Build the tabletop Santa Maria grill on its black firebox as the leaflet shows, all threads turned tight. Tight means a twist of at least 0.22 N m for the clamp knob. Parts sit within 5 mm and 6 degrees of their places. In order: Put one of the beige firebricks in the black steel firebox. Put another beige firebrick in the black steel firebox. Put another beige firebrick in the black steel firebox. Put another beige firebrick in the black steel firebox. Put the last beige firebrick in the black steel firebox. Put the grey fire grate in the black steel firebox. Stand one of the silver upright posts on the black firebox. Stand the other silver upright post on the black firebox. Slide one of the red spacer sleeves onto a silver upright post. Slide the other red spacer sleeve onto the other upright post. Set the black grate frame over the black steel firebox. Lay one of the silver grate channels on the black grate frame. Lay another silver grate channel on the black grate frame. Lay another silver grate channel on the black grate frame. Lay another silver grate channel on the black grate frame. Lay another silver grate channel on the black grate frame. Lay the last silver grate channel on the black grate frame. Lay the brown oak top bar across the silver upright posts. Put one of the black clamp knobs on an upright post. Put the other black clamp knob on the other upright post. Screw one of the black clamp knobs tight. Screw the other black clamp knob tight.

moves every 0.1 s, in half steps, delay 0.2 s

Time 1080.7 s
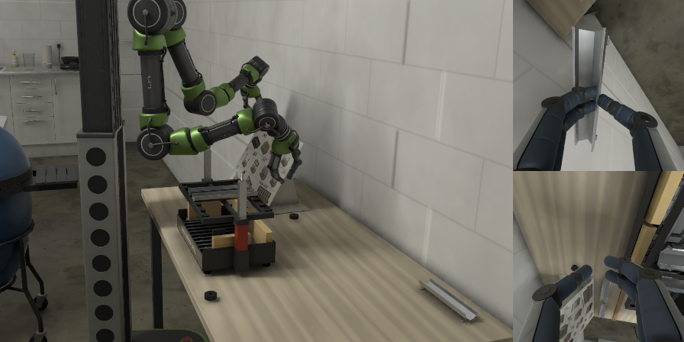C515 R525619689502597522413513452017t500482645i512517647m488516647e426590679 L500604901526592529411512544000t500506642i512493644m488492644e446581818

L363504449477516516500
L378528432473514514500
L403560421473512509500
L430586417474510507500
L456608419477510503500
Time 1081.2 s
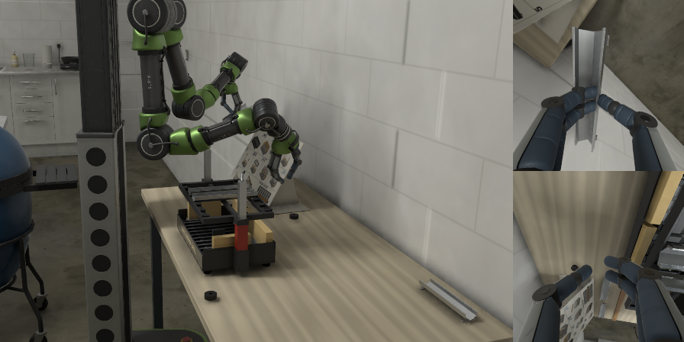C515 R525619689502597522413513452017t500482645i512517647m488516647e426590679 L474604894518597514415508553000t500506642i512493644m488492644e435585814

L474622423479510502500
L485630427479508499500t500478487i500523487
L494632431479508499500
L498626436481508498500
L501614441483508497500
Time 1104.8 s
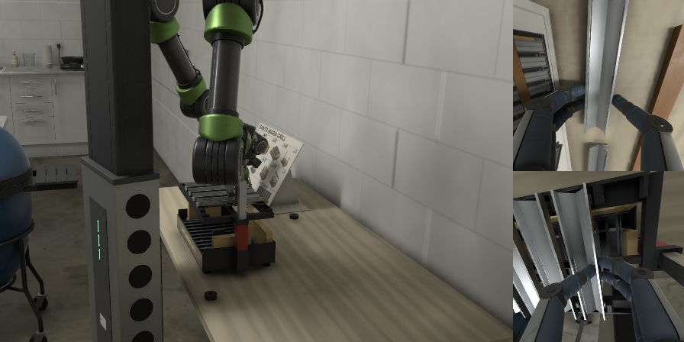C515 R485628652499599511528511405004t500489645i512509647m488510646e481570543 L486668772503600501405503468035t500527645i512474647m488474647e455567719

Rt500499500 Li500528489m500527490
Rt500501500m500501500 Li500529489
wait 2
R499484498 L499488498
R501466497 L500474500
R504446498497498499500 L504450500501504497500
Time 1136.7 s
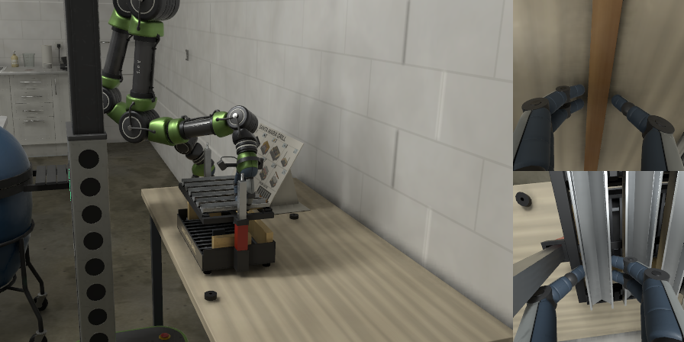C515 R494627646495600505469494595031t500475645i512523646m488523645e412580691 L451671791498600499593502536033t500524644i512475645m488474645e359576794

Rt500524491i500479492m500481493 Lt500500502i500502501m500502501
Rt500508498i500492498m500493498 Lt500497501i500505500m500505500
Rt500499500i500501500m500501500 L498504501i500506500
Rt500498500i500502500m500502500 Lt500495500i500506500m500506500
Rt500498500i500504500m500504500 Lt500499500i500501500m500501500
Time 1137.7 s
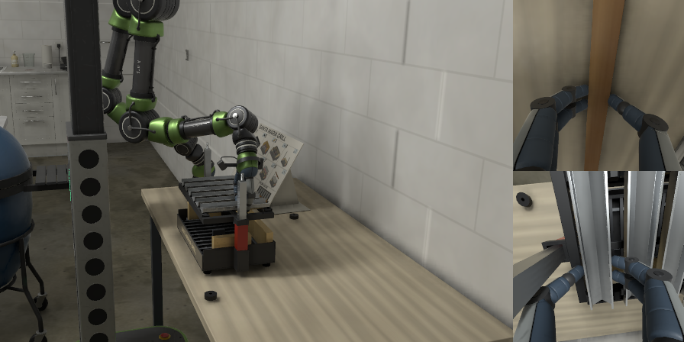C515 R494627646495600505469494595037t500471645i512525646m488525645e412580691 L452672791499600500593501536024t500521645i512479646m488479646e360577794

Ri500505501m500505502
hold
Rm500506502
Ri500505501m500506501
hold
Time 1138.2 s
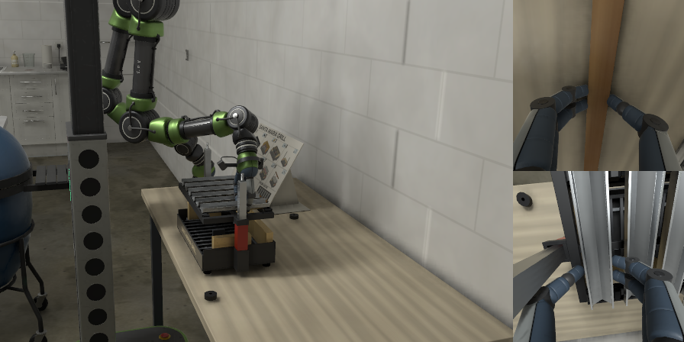C515 R495627645495600505469494595038t500471645i512526646m488526646e412580691 L452672791498600499593502536023t500520644i512480646m488480646e360577794

R497502504i500506501m500506501
R497490504m500507501
R498474505
R503454505500504500500
R509438504501508497500t500497500i500508500m500509500
R518438504504518494500t500495500i500505500m500505500
R526446502506528490500t500495500i500502500m500501500
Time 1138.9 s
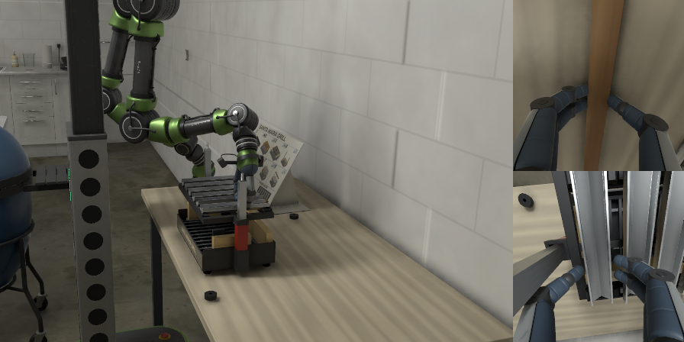C515 R495624646495600505469494595043t500471645i512531647m488531646e412580691 L452672791498600499593502536023t500520644i512480646m488480646e360577794

R534458501509538486500
R538464494511546486500i500499500
R537470490511548483500
R536476484511550483500
R533482476510550484500
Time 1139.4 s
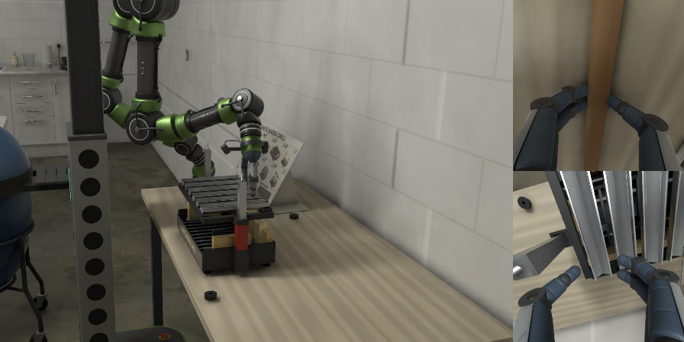C515 R500614646502600509486491599052t500465645i512535647m488534646e419581688 L452672791498600499593502536023t500520644i512480646m488480646e360577794

R530486471510552484500
R527488466510552484500
R526490462508552485500
R523492457508550485500
R520494451508550485500
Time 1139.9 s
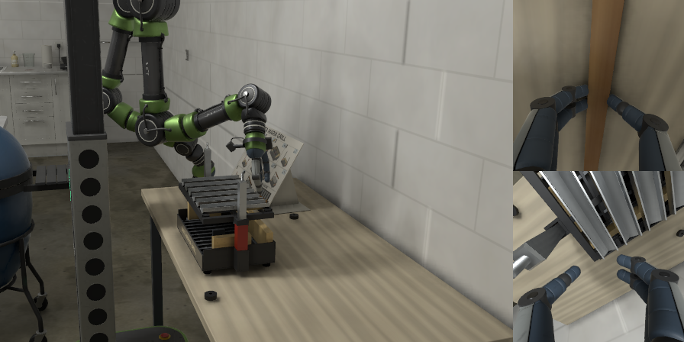C515 R507611642517598513518484597052t500465645i512534647m488534646e426581685 L452672791498600499593502536023t500520644i512480646m488480646e360577794

R517496446508552485500
R516496444508552485500
R515498441506552486500
R513498437506552486500
R513498433506552486500
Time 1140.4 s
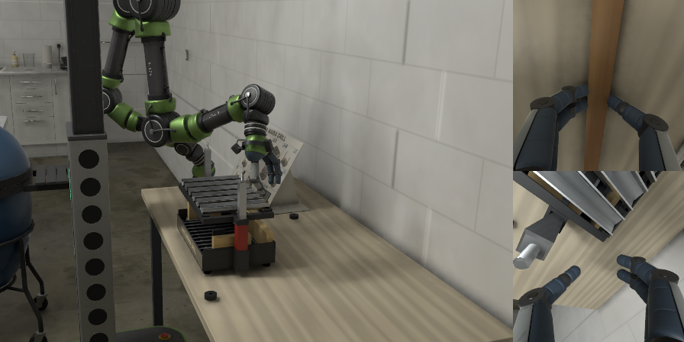C515 R512610633531595510548476584052t500465645i512534647m488534646e432581682 L452672791498600499593502536023t500520644i512480646m488480646e360577794

R511498429506552486500
R509498426508552485500
R506500425508552485500 L498500501
R505500423507552487500 L498488501
R505500421507552487500 L498468501
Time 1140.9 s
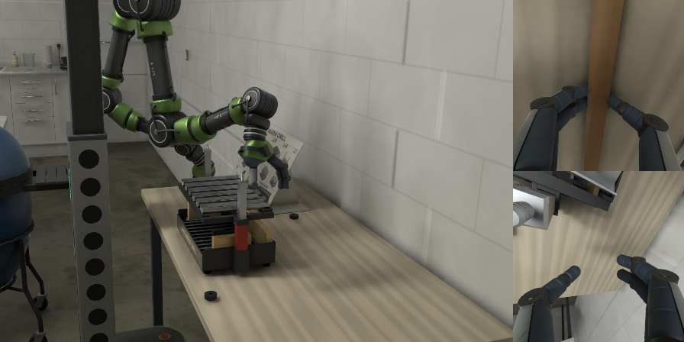C515 R515609620542591502570466562052t500465645i512534647m488534646e437580677 L452672791498600499593502536023t500520644i512480646m488480646e360577794

R503498418507552487500 L500434500
R500500417509552486500 L501404497498500501500t500469484i500527488m500527488
R499500415509552486500 L504378491498502501500
R498500413509552486500 L512362485496502500500
R496500414510552488500 L522354473496504500500
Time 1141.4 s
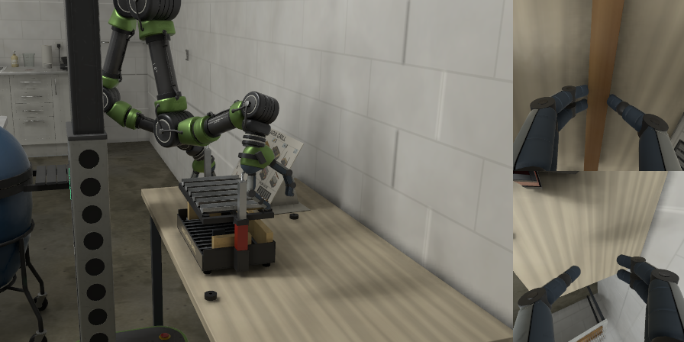C515 R516610604549587491584457533052t500465645i512534647m488534646e442579670 L452664791498600499593502536023t500520644i512479646m488480646e357576794

R496500414510552488500 L532356461
R494500413512552489500 L541362448
R492502414512552489500 L548370435498502501500
R490502415512550489500 L553378423
R488502416512550489500 L556384413
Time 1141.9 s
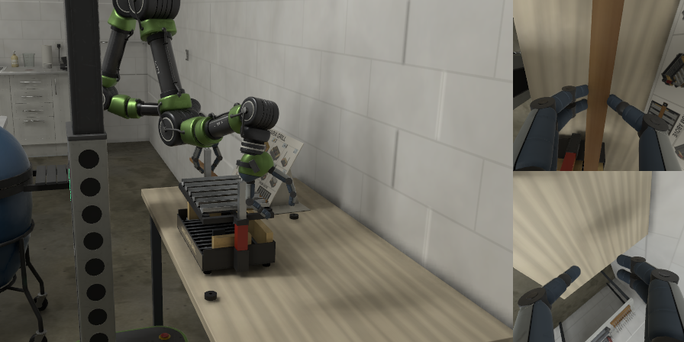C515 R516610587550584479586449501052t500465645i512534647m488534646e447576661 L456638785498600497594503534023t500520644i512480646m488480646e356575796

R488502419512550489500 L554390405496500502500
R486502420514552488500 L551396397
R483502423515552490500 L544404390496502502500
R480502425515552490500 L538410382
R477500429517550489500 L532418374
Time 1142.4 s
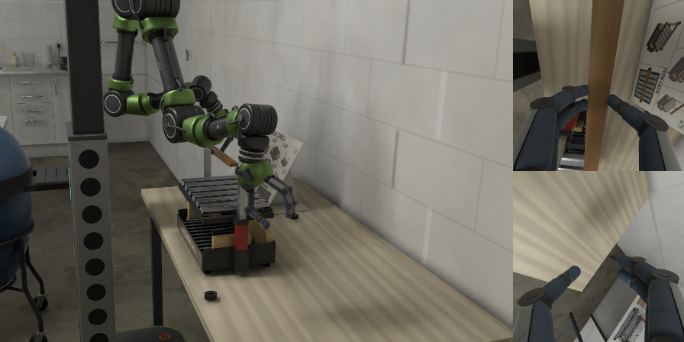C515 R515611571548583470577444468052t500465645i512534647m488534646e451571650 L467616769497600496594504534023t500520644i512480646m488480646e374580796

R473500431517550489500 L525426366
R473502435518550491500 L519434362498502501500
R471502439520550490500 L515440358
R470502441520550490500 L511446355
R467500445521550489500 L510450353
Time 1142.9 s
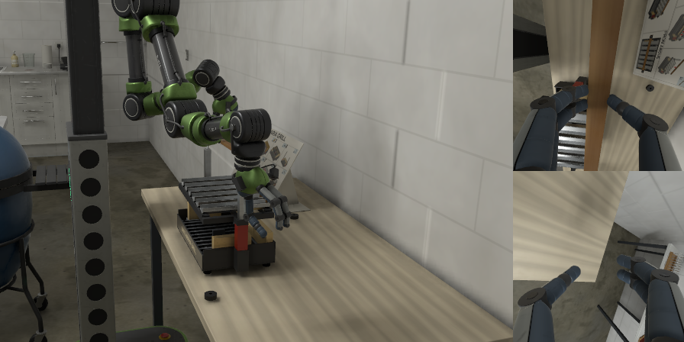C515 R511612556542583464557445439052t500465645i512534647m488534646e453565640 L474601745497600496594504532023t500520644i512480646m488480646e395581786

R466500448522548491500 L506456351499500503500
R464500451522548491500 L504460350
R464500456522548491500 L503466348
R463500458525548492500 L503470348501500502500
R461498464525546492500 L503480348501500502500
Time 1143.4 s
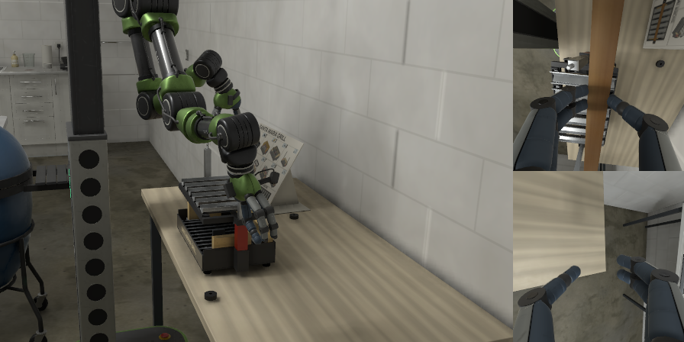C515 R505613545535586463530453417052t500465645i512534647m488534646e453558629 L477592716495600496595506532023t500520644i512480646m488480646e410576768

R461498468527546491500 L501488349502500504500t500470485
R460498471527546491500 L499508361
R460498475527546491500 L497524380501500502500
R460500480529546490500 L498536418
R460502487529544490500 L498536452500500500500
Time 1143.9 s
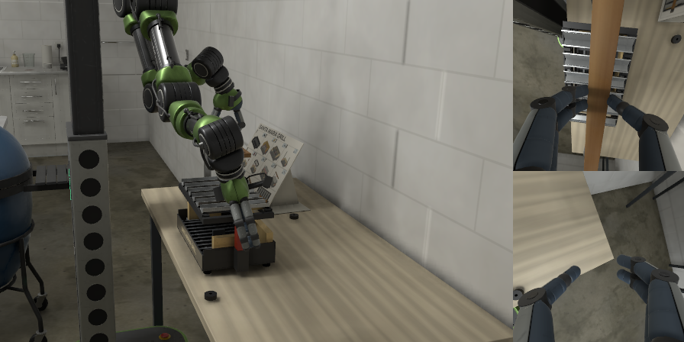C515 R499613538529590468500467406052t500465645i512534647m488534646e451550620 L478589687493600497594507532023t500520644i512480646m488480646e419566748

R461504493529542492500 L497526481
R464508500525536492500
R471510506521530494500
R480510508515520494500
R486506507510512497500
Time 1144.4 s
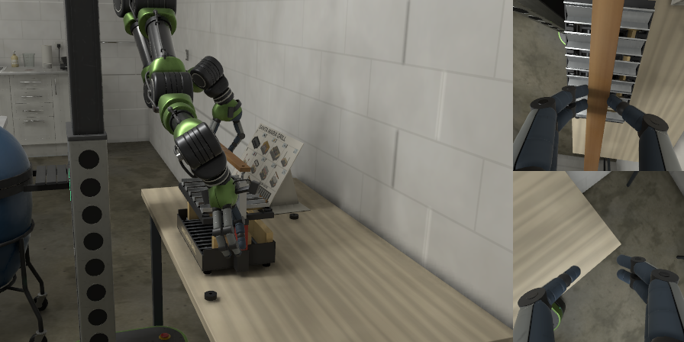C515 R491614535527594478471486405052t500465645i512534647m488534646e447543613 L478595676493600498594507532023t500520644i512480646m488480646e420562742

hold
hold
hold
hold
hold
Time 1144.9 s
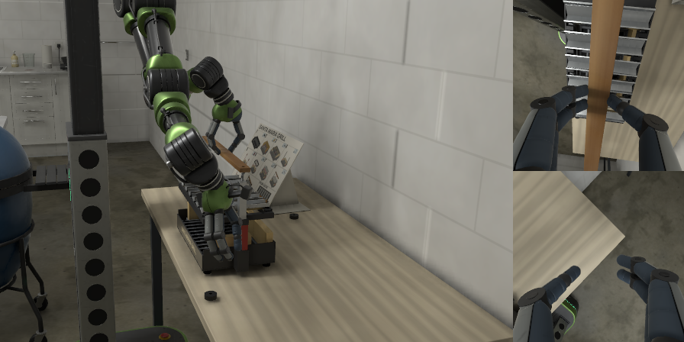C515 R489616535527595482462493408052t500465645i512534647m488534646e445541611 L478595676493600498594507532023t500520644i512480646m488480646e420562742

hold
R497496508
L497496504
hold
R496496506
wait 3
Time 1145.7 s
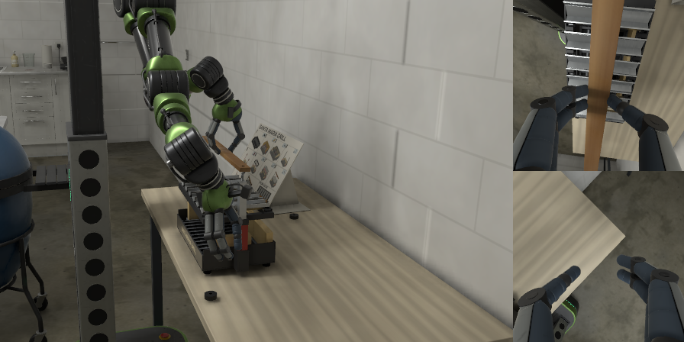C515 R489616536527595482462493408052t500465645i512534647m488534646e445542612 L478595676493600498594507532023t500520644i512480646m488480646e420562742

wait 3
L496500500501500497500
L496502500502500495500
L494506501
L494512501502500495500
L494516501
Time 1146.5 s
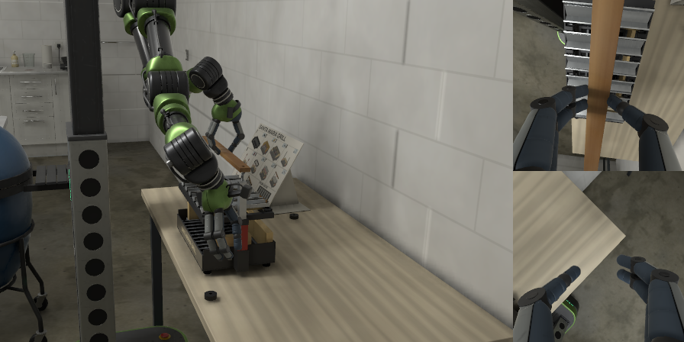C515 R489616536527595482462493408052t500465645i512534647m488534646e445543612 L478595676494600498594506532023t500520644i512480646m488480646e420562742

L496520502
L496520502
L497520504
hold
hold
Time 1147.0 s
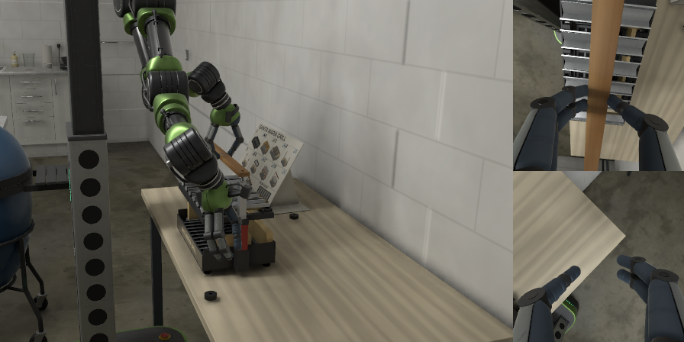C515 R489616536527595482462493408052t500465645i512534647m488534646e445543612 L477598676496600499595504532023t500520644i512480646m488480646e419563742

hold
Lt500470486i500528487m500528487
L498498501
hold
hold
L498504501
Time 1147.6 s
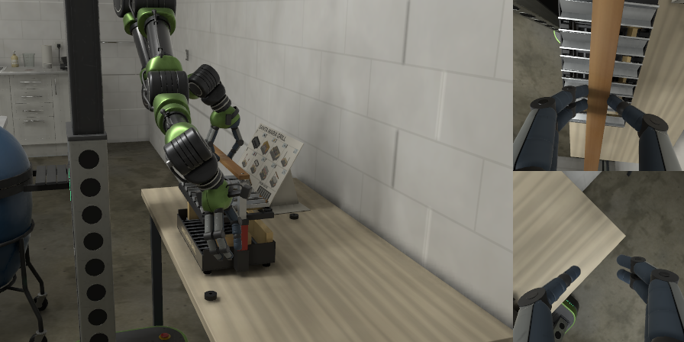C515 R489616536527595482462493408052t500465645i512534647m488534646e445543612 L477600676496600499595504532023t500520644i512480646m488480646e418563743

L496510502
L496514502
L496512502t500477490i500521491m500521491
L498508501t500492498i500507498m500508498
Lt500501500i500499500m500499500
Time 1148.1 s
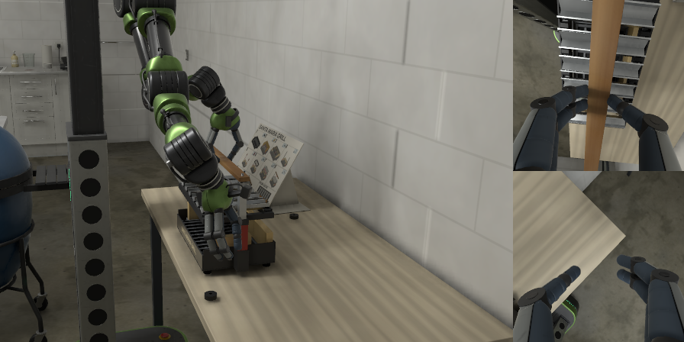C515 R489616536527595482462493408052t500465645i512534647m488534646e445543612 L477602676496600499595504532023t500520644i512480646m488480646e418564743

Lt500502500i500498500m500498500
Lt500503500i500497500m500497500
Lt500503500i500496500m500496500
Lt500506500i500494500m500494500
L497498504
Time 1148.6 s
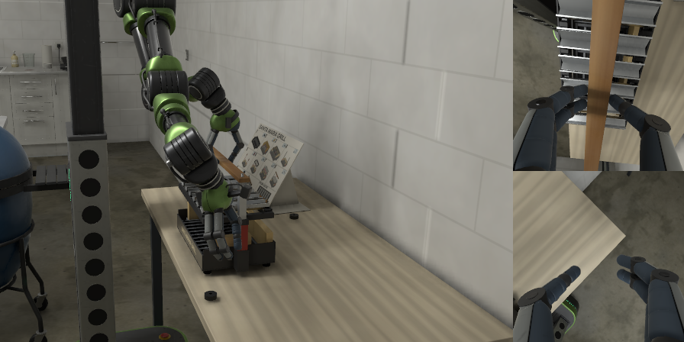C515 R489616536527595482462493408052t500465645i512534647m488534646e445543612 L477602676496600499595504532030t500524645i512476646m488477646e418564743

Lt500504501
hold
hold
L498486501
R496498506 L498472501
R495508521502502504500 L501450502
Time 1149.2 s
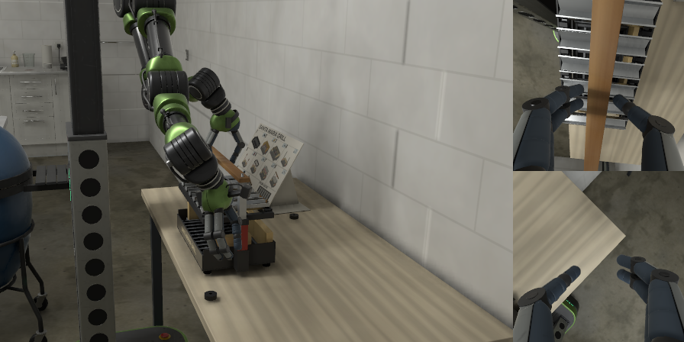C515 R489616536527595482462493408052t500465645i512534647m488534646e445543612 L477602676496600499595504532042t500530645i512471646m488471646e418564743

R489522539505502506500 L504434507
R484542569507504510500 L517430529496500500500
R476560593510504511500 L535438554492498502500t500502500i500498500m500498500
R472572611511506512500 L553456567488492506500
R469578619512506514500 L562474567487486509500i500499500m500499500
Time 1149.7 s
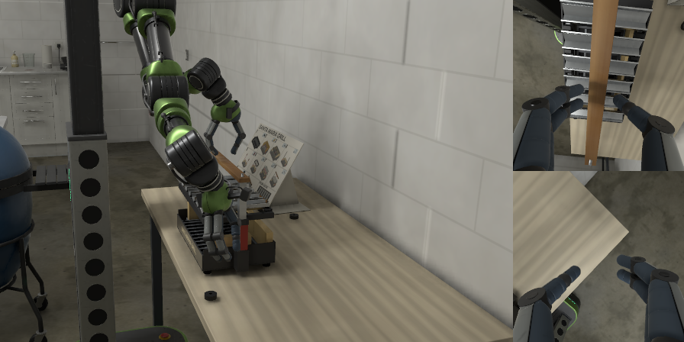C515 R488619540524596483461494408052t500465645i512534647m488534646e445547616 L478594677496600499595504532042t500530646i512471646m488471646e420563742

R470582621512504514500 L551490550488484511500
R470586621513504516500 L536498531491486509500
R469588619513504516500
R466588618514504518500
R466586618513504516500 L499500503
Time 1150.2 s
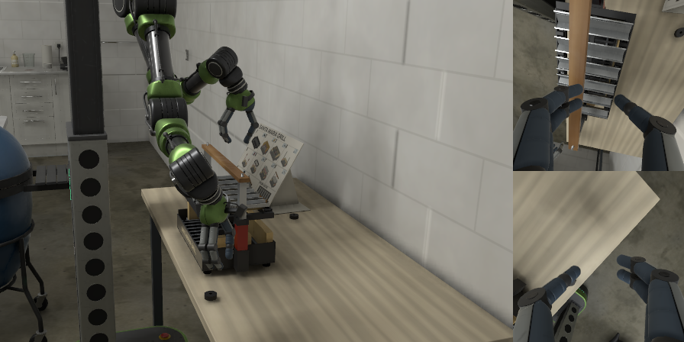C515 R483634562515598490459497409052t500465645i512534647m488534646e441564633 L488589687491599490592512538045t500532646i512470646m488470646e425563747

R466588614511504517500
R470590603510502515500
R476590584506502512500
R482578557
R488560533
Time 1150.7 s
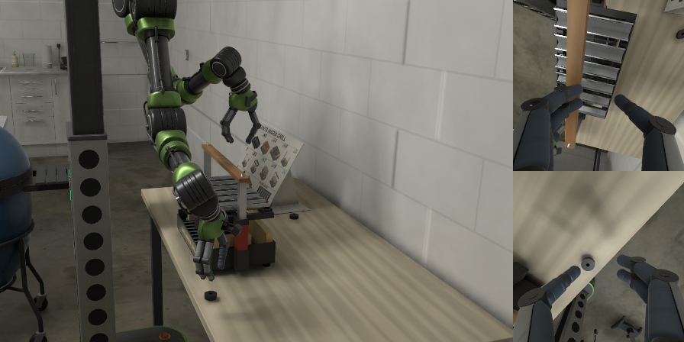C515 R477651584503600497456499410052t500465645i512534647m488534646e439573648 L489589688491599489591513540045t500532646i512470646m488470646e426563748

R492538515501500502500
hold
hold
hold
R499498503
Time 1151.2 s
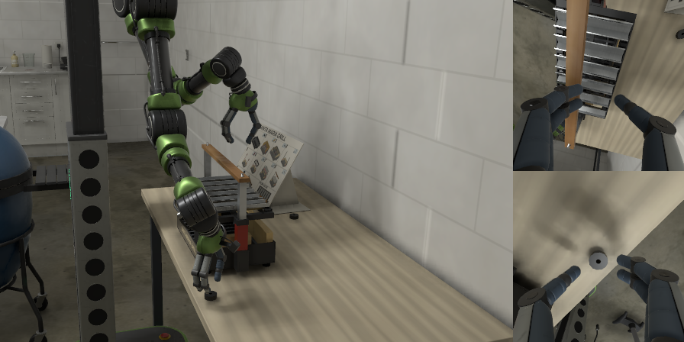C515 R474663591500600499456499410052t500465645i512534647m488534646e438574651 L489589687491599489591513540045t500532646i512470646m488470646e426563748

hold
hold
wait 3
R497498499
hold
hold
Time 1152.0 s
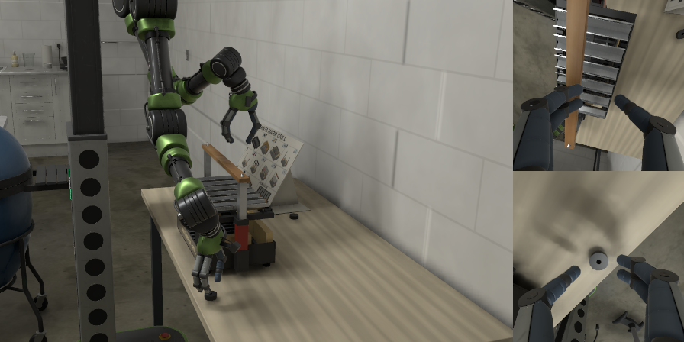C515 R474663591500600499456499410052t500465645i512534647m488534646e438574651 L489589688491599489591513540045t500532646i512470646m488470646e426563748

R497498499
hold
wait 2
R496510502502500499500t500501500i500499500
R496522502t500504500i500495500m500496500
R496534502i500496499
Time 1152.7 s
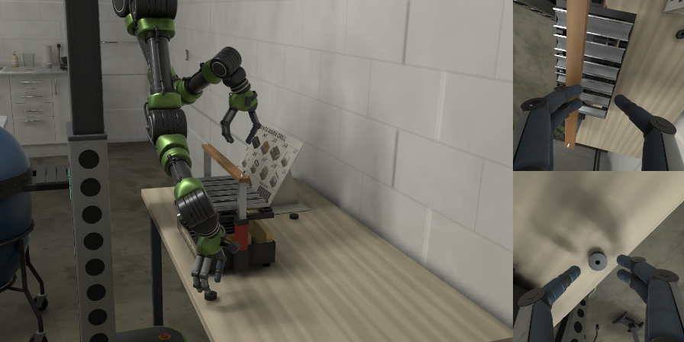C515 R474663591500600499456499410052t500465645i512534647m488534646e439574650 L489589688491599489591513540045t500532646i512470646m488470646e426563748

R496538502t500514497i500489498m500489498
R498534501t500502500i500498500m500499500
R497528504t500512497i500490498m500490498
Rt500496501i500502501m500501501
hold
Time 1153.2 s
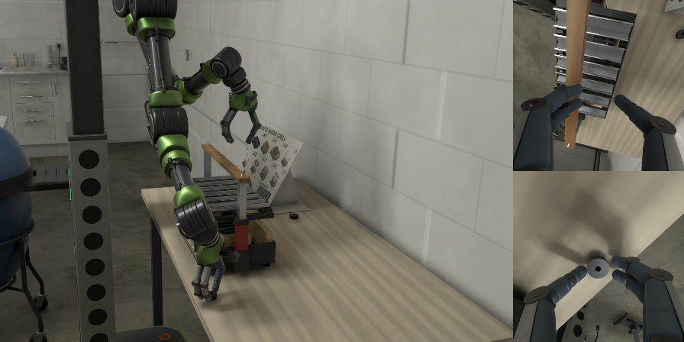C515 R474670591500600500456500410036t500474644i512527646m488527646e440572646 L489589687491599489591513540045t500532646i512470646m488470646e426563748

hold
Rt500503501i500496500m500497500
Rt500508500m500495500
Rt500504500i500495500
Rt500505500i500496500m500496500
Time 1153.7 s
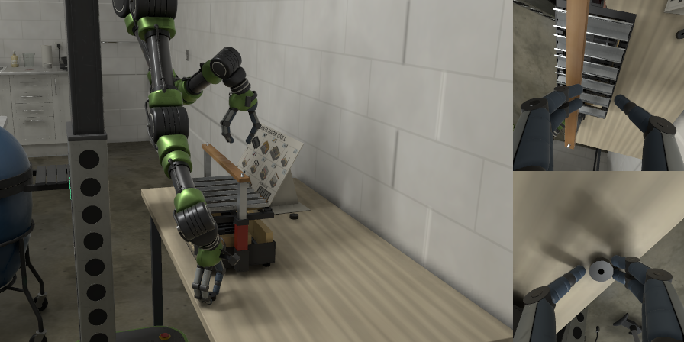C515 R474671591500600500456500410034t500474645i512525646m488525646e440571645 L489589688491599489591513540045t500532646i512470646m488470646e426563748

Rt500504500i500496500m500495500
Rt500501500i500499500m500499500
R498500501t500513495i500490497m500490497
Rt500525488i500480492m500481492
Rt500533482i500474488m500474488
Rt500531484i500474489m500474489
Ri500473488m500472488
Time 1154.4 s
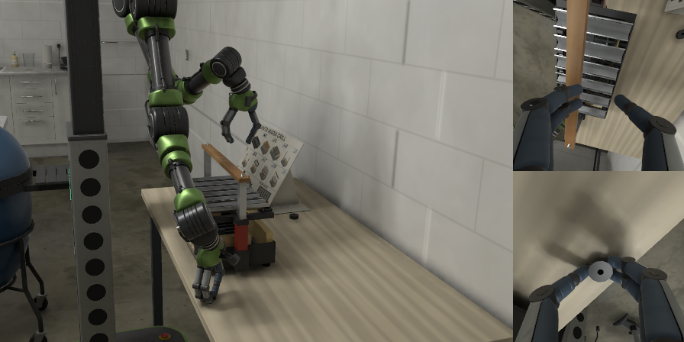C515 R474671591500600500456500410024t500480644i512521646m488521646e440571645 L489589688491599489591513540045t500532646i512470646m488470646e426563748

Rt500527486i500476490m500474489
Rt500522490i500480493m500478492
Rt500521492i500482494m500480493
hold
R496496502t500521491
R496486502
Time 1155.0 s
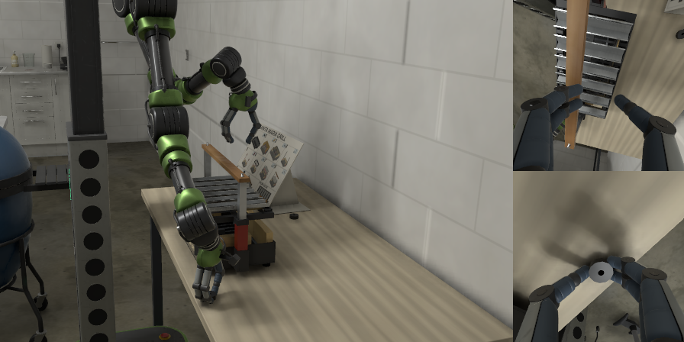C515 R474671591500600500456500410023t500481644i512520646m488521646e441571645 L489589688491599489591513540045t500532646i512470646m488470646e426563748

R498470501
R503442496500504500500
R508414489497508499500
R520388478493518499500
R532370475490526498500t500523490i500480493m500479492
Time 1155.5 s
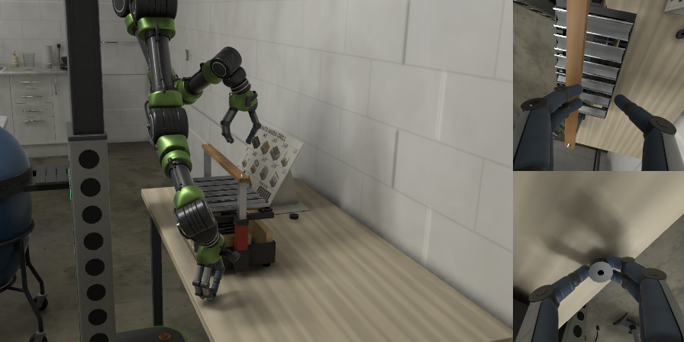C515 R474668591500600500456500410023t500480644i512520646m488521646e440572647 L489589687491599489591513540045t500532646i512470646m488470646e426563748

R544360480489534497500t500526488i500478491m500476491
R554356490490538494500t500529485i500475489m500474489
R559356506493536495500t500530484i500474489m500472488
R565358518495534496500
R567360533496530497500
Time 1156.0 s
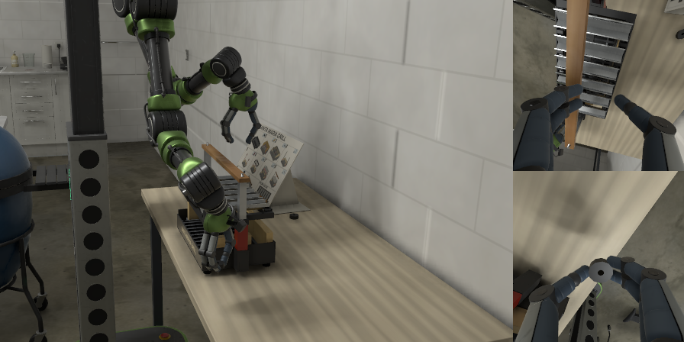C515 R481645586501600494442496419023t500481644i512520646m488521646e438575655 L489589688491599489591513540045t500532646i512470646m488470646e426563748

R565364548499530498500
R556370566502528499500
R546376582503528501500
R533380595503530501500
R521386606504532503500
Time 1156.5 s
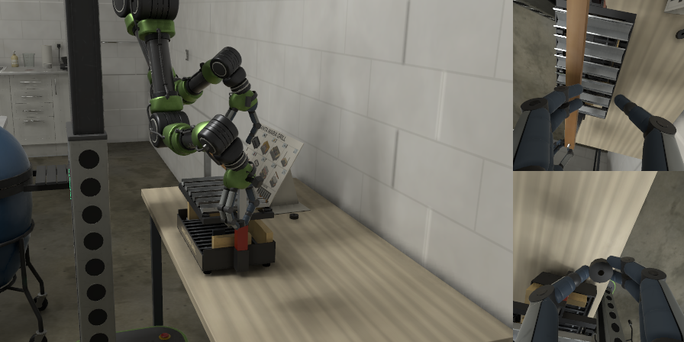C515 R493619592501600492426495433022t500481644i512520646m488521646e439577660 L489589688491599489591513540045t500532646i512470646m488470646e426563748

R507394618505534502500
R496404623506536504500
R484422623506538504500
R475442614508538503500
R471468589508532503500
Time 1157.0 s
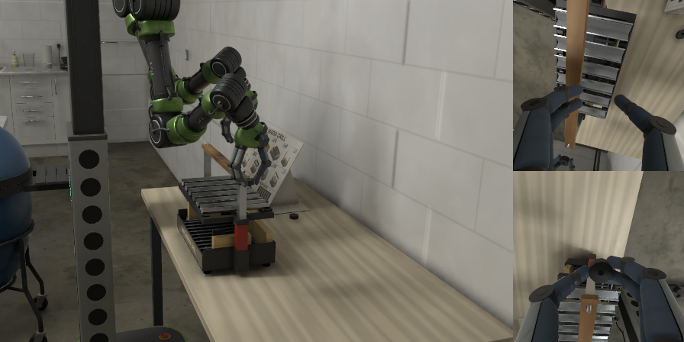C515 R498597612498600494414495450022t500481644i512520646m488521646e438579669 L489589688491599489591513540045t500532646i512470646m488470646e426563748

R473488561505524502500
R482498534t500527487i500476489m500474488
R488502515503508501500t500521491i500480492m500478491
Rt500520492i500482493m500479492
hold
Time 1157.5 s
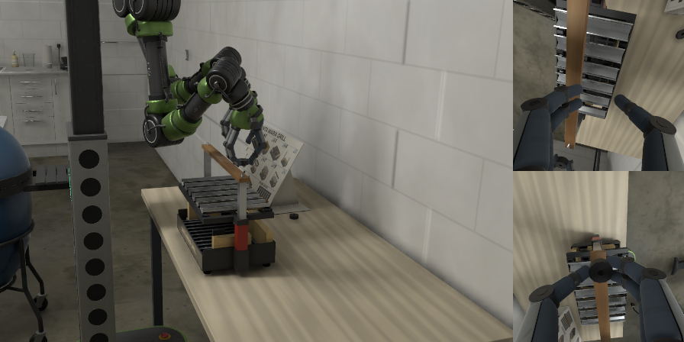C515 R494591628495600498406495468022t500481644i512520646m488521646e432581678 L489589688491599489591513540045t500532646i512470646m488470646e426563748

R496498502
hold
hold
R499508503499500498500
R500518504
R500528504
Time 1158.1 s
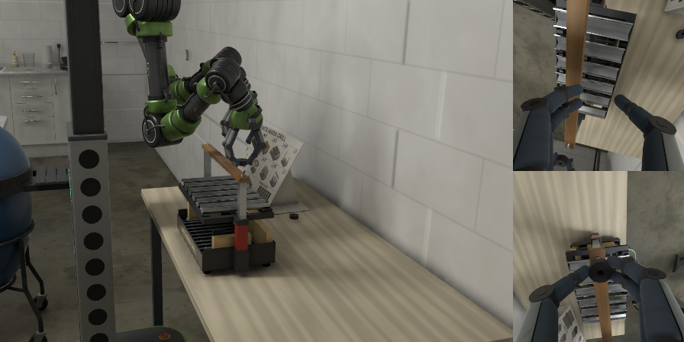C515 R493591629495600499405495469023t500480644i512520646m488521646e431581679 L489589688491599489591513540045t500532646i512470646m488470646e426563748

R499532503
R498532501
R496526502
R496516502
R496508502
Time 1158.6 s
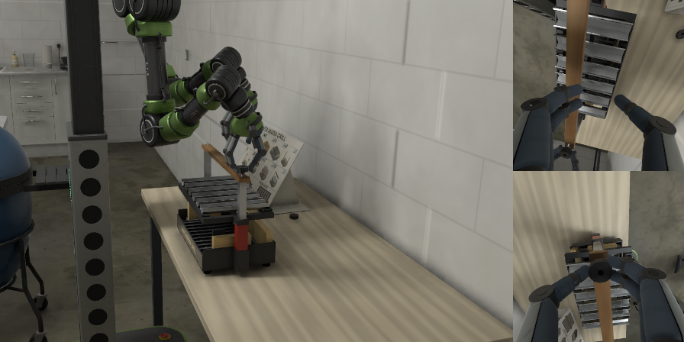C515 R494597629495600499405495469023t500480644i512520646m488521646e429581681 L489589688491599489591513540045t500532646i512470646m488470646e426563748

hold
Rt500524490i500479492m500477491
Rt500527488i500476490m500474489
Rt500530485i500474488m500472487
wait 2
R497502499500530500500
R497502499500558500500
R496502500500584500500
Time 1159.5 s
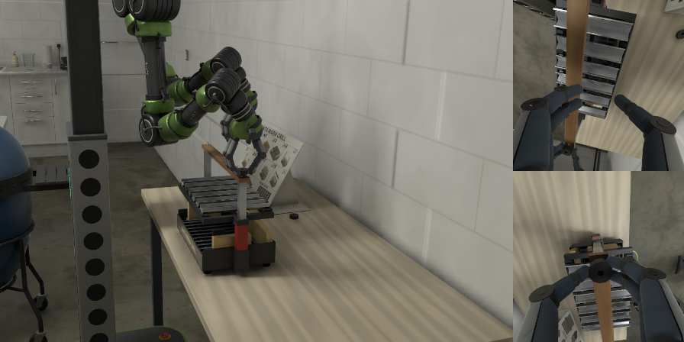C515 R494598629495600499405495469022t500481644i512519646m488521646e428581682 L489589688491599489591513540045t500532646i512470646m488470646e426563748

R496502500500594500500
R496502500499598498500
R495502498499594498500t500523490i500480492m500478491
R496502500499570498500t500508497i500493498m500492498
Rt500499500i500501500m500501500
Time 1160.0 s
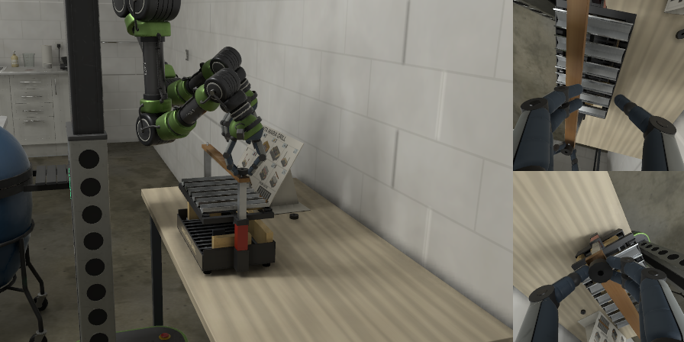C515 R494598629495600501401495516022t500481644i512519646m488521646e425581686 L489589688491599489591513540045t500532646i512470646m488470646e426563748

R498502501500520500500t500498500i500502500m500502500
Rt500498500i500503500m500503500
Rt500497500i500504500m500504500
Rt500493500i500507500m500506500
Rt500494501m500504500
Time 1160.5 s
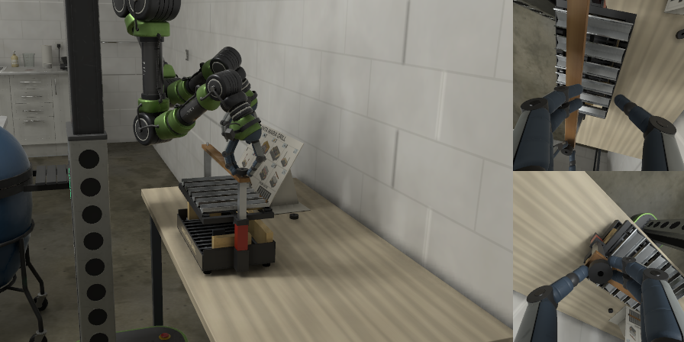C515 R493598629496600503411495545028t500478644i512522646m488524646e423581687 L489589688491599489591513540045t500532646i512470646m488470646e426563747

hold
Rt500498501i500502501
R496494502 L497498504
R496484502 L499496521500498500500
R498468501 L502494544500496500500
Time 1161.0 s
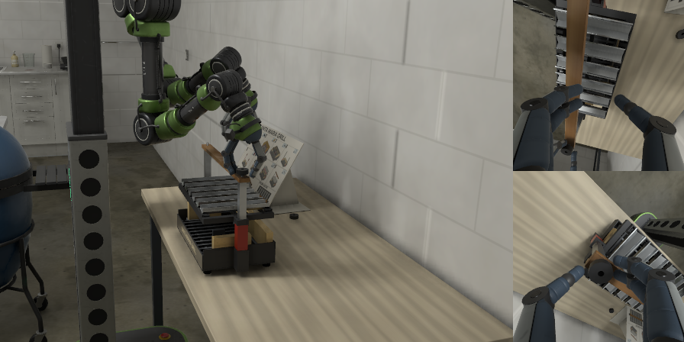C515 R494598629496600503411495545041t500471645i512529646m488529646e423581688 L489589688491599489591513540045t500532646i512470646m488470646e426563748

R506446499501494502500 L506492578501494502500
R513434500501486502500t500495500i500504500m500505500 L507490606501492502500
R529440512505474504500 L509492628501492502500
R541460531509464504500i500504500 L511496636501492502500
R551488559513454507500t500498500 L511500640502492504500
